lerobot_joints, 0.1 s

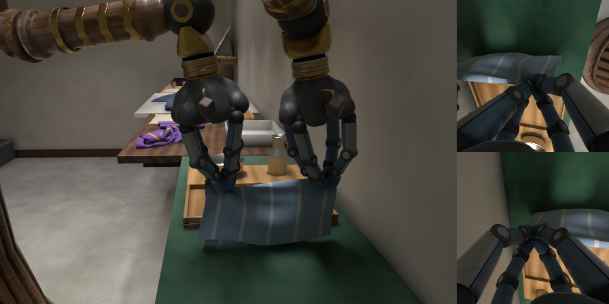R joints 43 69 -109 93 57 -67 -75, 716 -192 935, 20 0 -98, -69 71 -14, 6, tips 0 -12 180, 9 -2 181, 0 13 178, -11 4 179. L joints -98 41 80 92 -43 -86 58, 536 -191 936, 20 -1 -98, -70 -70 -14, 0, tips 0 10 180, 7 0 183, 1 -9 181, -11 -3 180. Torso joints 544. Base. Camera 503 -835 1159, 6 96 -26, 100 -6 1
{"right_j1.pos": 43.0, "right_j2.pos": 69.1, "right_j3.pos": -109.0, "right_j4.pos": 92.6, "right_j5.pos": 56.8, "right_j6.pos": -67.2, "right_j7.pos": -74.9, "right_grip.pos": 3, "right_thumb_x.pos": 0.0, "right_thumb_y.pos": -11.9, "right_thumb_z.pos": 179.9, "right_index_x.pos": 9.3, "right_index_y.pos": -1.6, "right_index_z.pos": 180.9, "right_middle_x.pos": -0.5, "right_middle_y.pos": 13.2, "right_middle_z.pos": 178.2, "right_ring_x.pos": -11.2, "right_ring_y.pos": 4.0, "right_ring_z.pos": 179.4, "left_j1.pos": -97.5, "left_j2.pos": 41.2, "left_j3.pos": 80.2, "left_j4.pos": 91.8, "left_j5.pos": -43.1, "left_j6.pos": -86.4, "left_j7.pos": 58.2, "left_grip.pos": 0, "left_thumb_x.pos": 0.0, "left_thumb_y.pos": 10.5, "left_thumb_z.pos": 179.8, "left_index_x.pos": 7.4, "left_index_y.pos": 0.1, "left_index_z.pos": 182.6, "left_middle_x.pos": 1.2, "left_middle_y.pos": -9.5, "left_middle_z.pos": 181.0, "left_ring_x.pos": -10.6, "left_ring_y.pos": -3.0, "left_ring_z.pos": 179.7, "t1.pos": 543.8, "forward.pos": 0.0, "left.pos": 0.0, "turn_left.pos": 0.0}

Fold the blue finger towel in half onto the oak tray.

{"right_j1.pos": 37.9, "right_j2.pos": 68.1, "right_j3.pos": -107.7, "right_j4.pos": 90.1, "right_j5.pos": 56.5, "right_j6.pos": -67.9, "right_j7.pos": -72.8, "right_grip.pos": 0, "right_thumb_x.pos": 0.0, "right_thumb_y.pos": 4.6, "right_thumb_z.pos": 170.5, "right_index_x.pos": -15.2, "right_index_y.pos": 0.5, "right_index_z.pos": 164.7, "right_middle_x.pos": 0.2, "right_middle_y.pos": -7.1, "right_middle_z.pos": 166.7, "right_ring_x.pos": 10.0, "right_ring_y.pos": 0.0, "right_ring_z.pos": 166.1, "left_j1.pos": -98.2, "left_j2.pos": 38.8, "left_j3.pos": 82.7, "left_j4.pos": 95.9, "left_j5.pos": -40.7, "left_j6.pos": -87.6, "left_j7.pos": 55.5, "left_grip.pos": 0, "left_thumb_x.pos": 0.0, "left_thumb_y.pos": -19.0, "left_thumb_z.pos": 158.9, "left_index_x.pos": -41.6, "left_index_y.pos": 0.1, "left_index_z.pos": 145.6, "left_middle_x.pos": 0.2, "left_middle_y.pos": 33.5, "left_middle_z.pos": 146.0, "left_ring_x.pos": 29.4, "left_ring_y.pos": 0.0, "left_ring_z.pos": 147.2, "t1.pos": 543.8, "forward.pos": 0.1, "left.pos": 0.0, "turn_left.pos": 0.0}
